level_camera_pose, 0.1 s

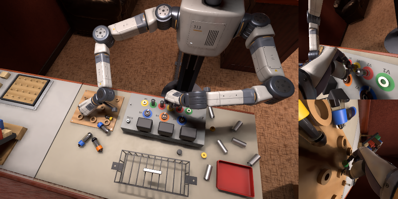R -420 839 400, -56 71 43, -60 0 -80, 14, tips 15 27 125, 15 67 126, 6 43 74, -10 40 66, -22 39 59. L 87 750 373, -17 98 -8, 60 4 -80, 5, tips 12 -32 123, 16 -61 125, 6 -45 63, -10 -43 56, -22 -42 51. Base. Camera 854, -4 88 47, 100 4 0
R395710350444571543440500420014t500500500i500500500m500500500r500500500l500500500 L522687343483598492560504420005t500500500i500500500m500500500r500500500l500500500 B500500500

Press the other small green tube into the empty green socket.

R395710350444571543439500420014t501500499l501499500 L522688343483598492560504420000t507464483i507536480
